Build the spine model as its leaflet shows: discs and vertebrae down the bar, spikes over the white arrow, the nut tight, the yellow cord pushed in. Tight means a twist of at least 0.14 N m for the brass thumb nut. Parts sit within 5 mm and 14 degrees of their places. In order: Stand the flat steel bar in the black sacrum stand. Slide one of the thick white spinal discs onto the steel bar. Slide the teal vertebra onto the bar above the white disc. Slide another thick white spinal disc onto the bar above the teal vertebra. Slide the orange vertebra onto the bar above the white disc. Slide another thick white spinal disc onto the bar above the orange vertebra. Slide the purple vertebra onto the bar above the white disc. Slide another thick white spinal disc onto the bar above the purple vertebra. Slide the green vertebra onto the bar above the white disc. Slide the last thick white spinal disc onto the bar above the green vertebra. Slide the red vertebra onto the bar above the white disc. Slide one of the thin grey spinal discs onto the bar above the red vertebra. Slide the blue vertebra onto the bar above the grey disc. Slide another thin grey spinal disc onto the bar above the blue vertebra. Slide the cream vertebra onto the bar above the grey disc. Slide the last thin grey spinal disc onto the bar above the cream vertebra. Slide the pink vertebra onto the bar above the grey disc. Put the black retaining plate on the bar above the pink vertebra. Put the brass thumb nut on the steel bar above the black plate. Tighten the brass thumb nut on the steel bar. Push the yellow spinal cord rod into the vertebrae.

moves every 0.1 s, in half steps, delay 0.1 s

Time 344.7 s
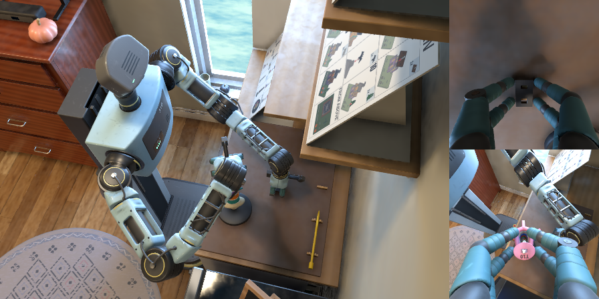C560 R478783400491581558599501514018t518481630i519515628m481524631r481476631e433774321 L522870416500600500475500403026t519522631i519480631m481480631r481521631e472812474

Rt500485501m500510500r500490500 L498500501t500499500m500502499r500498499
Ri500512501m500509500r500491500 Lt500494499i500510497m500510497r500490497
Rm500505500r500496500 Lt500490496i500518493m500518493r500482493
Rm500502500 Lt500488496i500520492m500520493r500480493
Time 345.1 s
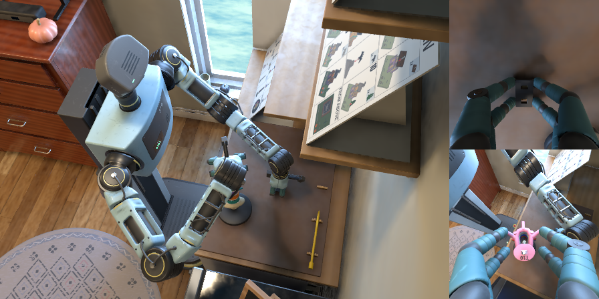C560 R478783400491581558599501514049t518467631i519532631m481533631r481467631e433774321 L522870416500600500475500403023t519520631i519481631m481480631r481520631e472812473

Ri500501500
hold
hold
hold
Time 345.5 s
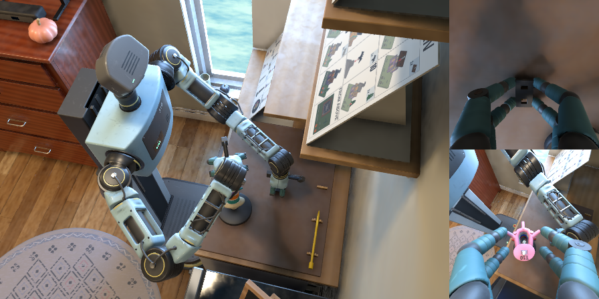C560 R478783400491581558599501514050t518466631i519533631m481533631r481467631e434774321 L522870416500600500475500403022t519520630i519481631m481481631r481519631e472812473

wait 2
R501488481 L499492502
R506478459 L497482503500502500500
R510478429502502499500 L487460507500504500500
R512494412502504499500 L474442511500506500500e503512528
